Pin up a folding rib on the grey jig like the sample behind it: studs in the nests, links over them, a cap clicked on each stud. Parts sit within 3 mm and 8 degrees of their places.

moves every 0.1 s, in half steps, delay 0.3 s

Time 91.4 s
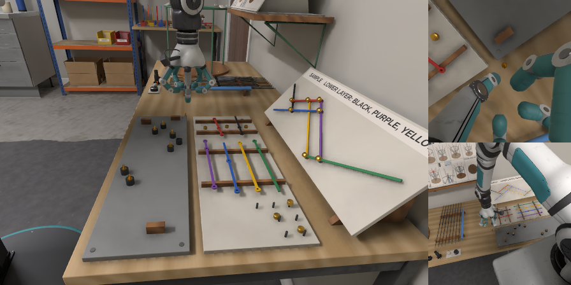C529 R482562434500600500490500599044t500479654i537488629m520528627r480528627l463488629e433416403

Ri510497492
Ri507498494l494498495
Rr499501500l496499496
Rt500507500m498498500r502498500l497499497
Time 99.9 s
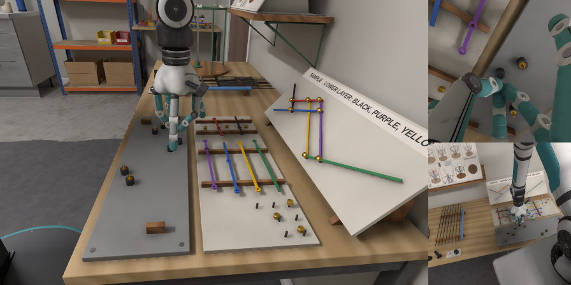C529 R481566387500600500405500530001t500493645i589471645m506507645r495506645l411471645e439410378

R498510500
R498506498
R498504498
Rt500502499m498497498r501498499
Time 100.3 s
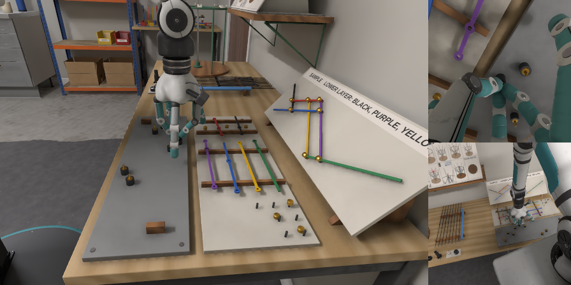C529 R481570387500600500405500530001t500493645i589471645m506507645r495506645l411471645e441414379

Rt500501500m499499500r500499500
Rt500499500m500501500r500501500
R498500498r500501500
Rt500499499m501501499
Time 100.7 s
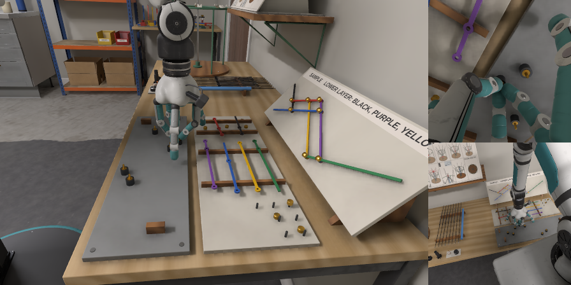C529 R481571387500600500405500530001t500492645i589471645m506507646r494506646l411471645e442415379

Rm501501500r499501500
Rt500496500i503499499m502503500r497504500l497499499
Rr496506500
Rt500497501i506498497l494498497
